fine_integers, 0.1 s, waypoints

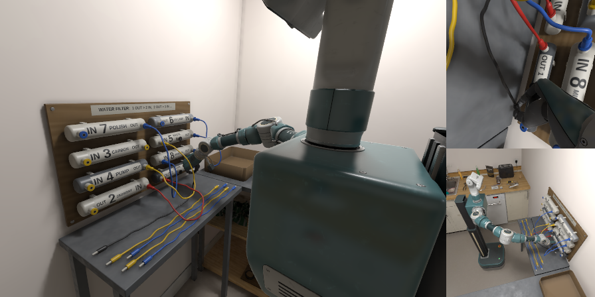R 747 -405 86, 40 -58 -71, 59 76 -28, 1, tips 15 35 124, 16 58 126, 7 44 63, -10 43 56, -22 42 51. Base. Camera 7 312 505, 58 -77 -27, -79 -61 5
74732,-40532,8556,6706,23694,-6405,128,1543,3488,12431,1565,5795,12629,660,4437,6312,-981,4294,5646,-2183,4185,5103,0,0,0

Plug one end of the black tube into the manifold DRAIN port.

73974,-39433,9179,3651,24198,-6219,29,1657,4907,11963,1765,4418,12141,651,4399,6378,-990,4310,5634,-2153,4186,5091,10,-1,-1
